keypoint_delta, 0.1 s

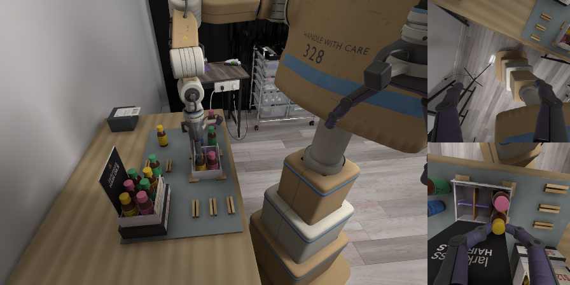R -72 479 531, 1 100 1, 16 1 -99, 18, tips 0 -18 146, 0 17 146. L 233 215 247, 0 100 0, -47 0 88, 126, tips 0 75 146, 0 -74 147. Base. Camera 591, -3 63 78, 100 4 0

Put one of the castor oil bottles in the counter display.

R500501500501500487497500514t500499500i500499500 L500500500 B500500500
